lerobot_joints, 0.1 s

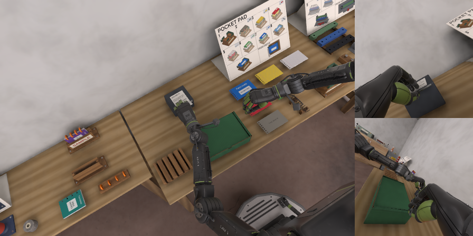R joints 112 35 -146 92 48 29 54, 532 -87 132, 11 47 -88, 41 78 47, 0, tips 16 38 125, 21 51 126, 4 50 125, -12 51 122, -28 54 110. L joints 44 17 -42 65 -23 -23 69, 743 127 89, 70 -16 -70, -71 -1 -71, 4, tips 15 -36 125, 21 -55 126, 4 -55 126, -12 -57 122, -28 -59 109. Torso joints 420. Base. Camera 187 324 1070, 46 -12 -88, -49 -86 -15
{"right_j1.pos": 111.8, "right_j2.pos": 35.5, "right_j3.pos": -145.9, "right_j4.pos": 92.2, "right_j5.pos": 47.9, "right_j6.pos": 29.1, "right_j7.pos": 54.4, "right_grip.pos": 0, "right_thumb_x.pos": 15.5, "right_thumb_y.pos": 38.2, "right_thumb_z.pos": 124.6, "right_index_x.pos": 20.9, "right_index_y.pos": 51.4, "right_index_z.pos": 125.8, "right_middle_x.pos": 3.9, "right_middle_y.pos": 50.3, "right_middle_z.pos": 125.0, "right_ring_x.pos": -12.3, "right_ring_y.pos": 51.0, "right_ring_z.pos": 121.6, "right_little_x.pos": -28.1, "right_little_y.pos": 53.5, "right_little_z.pos": 109.5, "left_j1.pos": 44.5, "left_j2.pos": 16.7, "left_j3.pos": -42.0, "left_j4.pos": 65.1, "left_j5.pos": -23.0, "left_j6.pos": -22.9, "left_j7.pos": 69.1, "left_grip.pos": 4, "left_thumb_x.pos": 15.4, "left_thumb_y.pos": -35.9, "left_thumb_z.pos": 124.8, "left_index_x.pos": 21.1, "left_index_y.pos": -54.8, "left_index_z.pos": 126.1, "left_middle_x.pos": 3.5, "left_middle_y.pos": -55.5, "left_middle_z.pos": 125.8, "left_ring_x.pos": -12.5, "left_ring_y.pos": -57.5, "left_ring_z.pos": 121.8, "left_little_x.pos": -27.6, "left_little_y.pos": -58.9, "left_little_z.pos": 109.3, "t1.pos": 420.4, "forward.pos": 0.0, "left.pos": 0.0, "turn_left.pos": 0.0}

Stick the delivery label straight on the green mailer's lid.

{"right_j1.pos": 111.8, "right_j2.pos": 35.5, "right_j3.pos": -145.9, "right_j4.pos": 92.2, "right_j5.pos": 47.9, "right_j6.pos": 29.1, "right_j7.pos": 54.4, "right_grip.pos": 1, "right_thumb_x.pos": 14.9, "right_thumb_y.pos": 43.1, "right_thumb_z.pos": 124.1, "right_index_x.pos": 20.9, "right_index_y.pos": 49.3, "right_index_z.pos": 125.3, "right_middle_x.pos": 3.8, "right_middle_y.pos": 50.6, "right_middle_z.pos": 125.8, "right_ring_x.pos": -12.3, "right_ring_y.pos": 51.4, "right_ring_z.pos": 121.6, "right_little_x.pos": -28.0, "right_little_y.pos": 53.1, "right_little_z.pos": 109.5, "left_j1.pos": 44.4, "left_j2.pos": 17.0, "left_j3.pos": -42.2, "left_j4.pos": 65.9, "left_j5.pos": -22.5, "left_j6.pos": -23.4, "left_j7.pos": 68.8, "left_grip.pos": 0, "left_thumb_x.pos": 15.4, "left_thumb_y.pos": -41.9, "left_thumb_z.pos": 124.3, "left_index_x.pos": 21.1, "left_index_y.pos": -50.5, "left_index_z.pos": 125.9, "left_middle_x.pos": 3.5, "left_middle_y.pos": -50.4, "left_middle_z.pos": 125.8, "left_ring_x.pos": -12.5, "left_ring_y.pos": -52.0, "left_ring_z.pos": 121.8, "left_little_x.pos": -27.6, "left_little_y.pos": -54.0, "left_little_z.pos": 109.2, "t1.pos": 420.4, "forward.pos": 0.0, "left.pos": 0.1, "turn_left.pos": 0.0}
